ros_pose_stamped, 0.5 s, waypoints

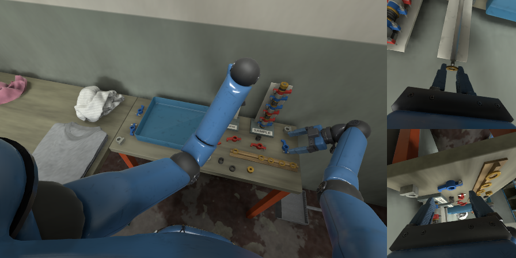R 608 -311 53, 3 71 -71, -100 4 0, 82. L 693 -22 303, 77 0 -64, 0 100 0, 26. Base. Camera 101 16 756, 56 13 -82, 23 -97 0
right_pose: {position: {x: 0.6077, y: -0.3106, z: 0.0532}, orientation: {x: -0.640, y: 0.666, z: 0.264, w: 0.277}}
right_gripper: {position: 0.0818}
left_pose: {position: {x: 0.6930, y: -0.0218, z: 0.3026}, orientation: {x: 0.000, y: 0.904, z: 0.001, w: 0.427}}
left_gripper: {position: 0.0261}
base: {forward: 0.0000, left: 0.0000, turn_left: 0.000}

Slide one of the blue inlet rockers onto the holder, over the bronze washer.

right_pose: {position: {x: 0.6073, y: -0.3012, z: 0.0194}, orientation: {x: -0.640, y: 0.667, z: 0.263, w: 0.277}}
left_pose: {position: {x: 0.6907, y: -0.0214, z: 0.2846}, orientation: {x: 0.000, y: 0.876, z: 0.000, w: 0.482}}
left_gripper: {position: 0.0173}
base: {forward: 0.0001, left: 0.0000, turn_left: 0.000}
